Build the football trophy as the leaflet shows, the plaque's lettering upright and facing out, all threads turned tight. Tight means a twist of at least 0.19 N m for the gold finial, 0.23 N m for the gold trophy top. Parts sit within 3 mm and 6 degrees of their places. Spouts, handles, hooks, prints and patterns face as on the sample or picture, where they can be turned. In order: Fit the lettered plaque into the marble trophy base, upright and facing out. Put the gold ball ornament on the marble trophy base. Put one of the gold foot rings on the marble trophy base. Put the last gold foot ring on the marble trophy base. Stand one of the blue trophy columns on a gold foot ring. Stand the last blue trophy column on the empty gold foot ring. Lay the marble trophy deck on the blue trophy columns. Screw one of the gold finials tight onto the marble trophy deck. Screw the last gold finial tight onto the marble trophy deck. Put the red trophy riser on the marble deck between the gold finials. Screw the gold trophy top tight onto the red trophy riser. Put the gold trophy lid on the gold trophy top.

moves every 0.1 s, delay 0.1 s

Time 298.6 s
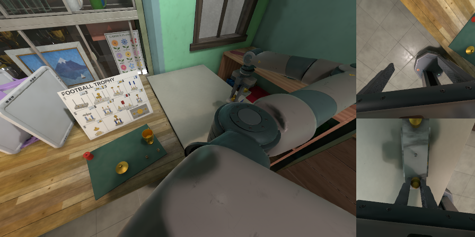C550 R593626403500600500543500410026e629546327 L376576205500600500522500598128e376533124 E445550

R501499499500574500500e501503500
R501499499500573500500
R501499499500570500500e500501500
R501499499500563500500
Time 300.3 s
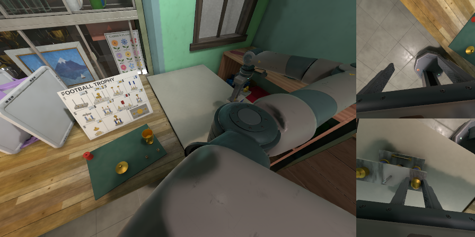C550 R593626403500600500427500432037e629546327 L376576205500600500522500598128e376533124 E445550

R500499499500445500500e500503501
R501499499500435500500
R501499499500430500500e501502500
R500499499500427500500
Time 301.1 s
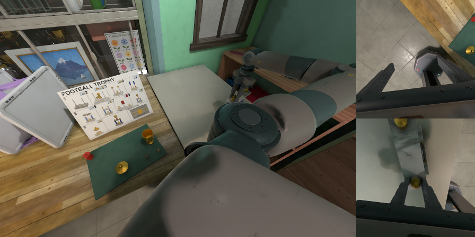C550 R592626403500600500533500405037e629546327 L376576205500600500522500598128e376533124 E445550

R501499498500426501500e500501500
R501499499500426501500
R500499499500426501500e500500500
R500499499500426500500
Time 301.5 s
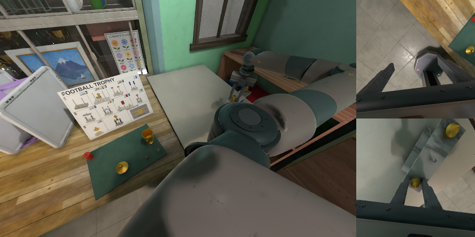C550 R593626403500600499594500465037e629546327 L376577205500600500522500598128e376533124 E445550

R500499499501426500500e500500500
R501499499500426500500e501501498
R501499499500426500500
R501499499500426500500e500500500
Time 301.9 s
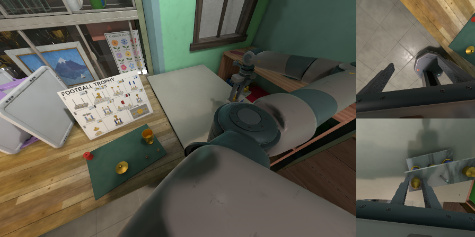C550 R593626403500600500591500542037e629545327 L376576205500600500522500598128e376533124 E445550

R500499499500426500500e500500500
R500499499500426501500
R500499499500426500500e500502501
R501499498500426500500
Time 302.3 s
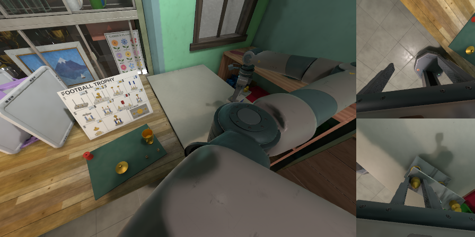C550 R593626403500600500535500594037e629545327 L376576205500600500522500598128e376533124 E445550

R501499498500426500500e500501500
R501499498500427500500
R500499499500427500500e500501500
R500498499500426500500
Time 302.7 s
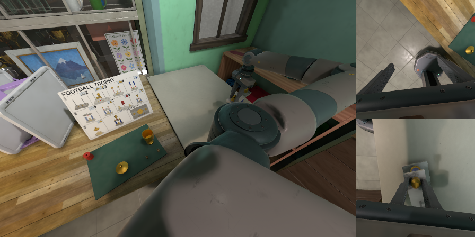C550 R593626403500600500458500591037e629546327 L376577205500600500522500598128e376533124 E445550

R500499499500426500500e500500500
R501499499500426500500e500500500
R501499499500430500500
R501499498500437500500e500500500
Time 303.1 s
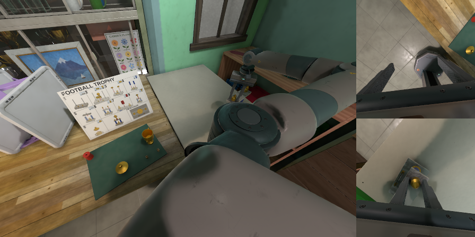C550 R592626403500600500406500535037e629545327 L376576205500600500522500598128e376533124 E445550

R501499499500455500500
hold
R500499499
hold
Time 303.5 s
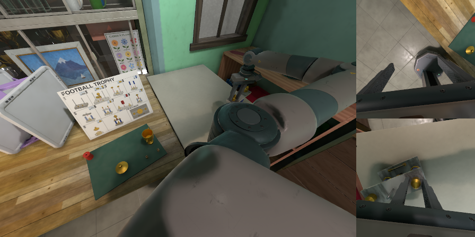C550 R593626403500600500402500481037e629545327 L376576205500600500522500598128e376533124 E445550

hold
hold
R501499498500500500463
hold
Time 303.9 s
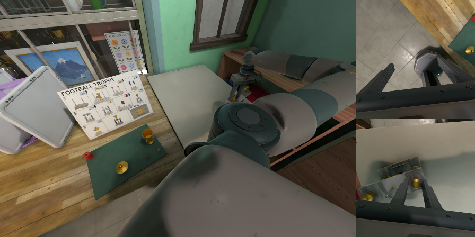C550 R592626403500600500402500478037e629545327 L376576205500600500522500598128e376533124 E445550

hold
hold
R501499499500503500500
R501499499500519500500e500503501
R501499499500538500500
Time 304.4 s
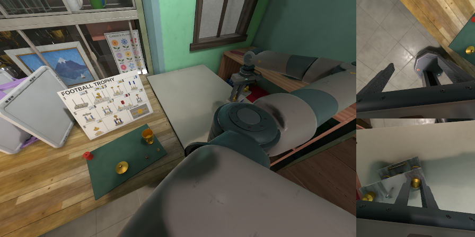C550 R593626403500600500402500479026e629545327 L376576205500600500522500598128e376533124 E445550

R501499499500556500500e500502500
R501499499500566500500
R501499499500571500500e500500500
R501499499500573500500e500500500
